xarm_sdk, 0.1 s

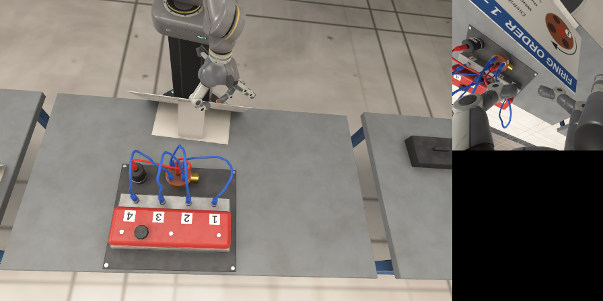R 451 197 316, 18 3 -98, -67 73 -10, 37, tips 0 -31 158, 30 125 157, 0 29 160, -30 124 157. Base. Camera 955 244 1055, -43 2 -90, -18 98 11
arm.set_servo_cartesian([451.1, 196.6, 315.6, -174.2, 8.7, -136.5])
arm.set_gripper_position(205)
arm.move_thumb(0.0, -30.9, 157.6)
arm.move_index(30.3, 124.6, 157.1)
arm.move_middle(0.0, 29.2, 160.0)
arm.move_ring(-30.3, 124.5, 157.2)
base.move(0.0, 0.0, 0.0)

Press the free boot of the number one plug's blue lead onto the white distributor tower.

arm.set_servo_cartesian([433.4, 154.2, 313.1, -172.5, 7.2, -122.8])
arm.set_gripper_position(206)
arm.move_thumb(0.0, -30.8, 157.7)
arm.move_index(30.3, 124.1, 157.6)
arm.move_middle(0.0, 29.3, 160.6)
arm.move_ring(-30.3, 124.2, 156.5)
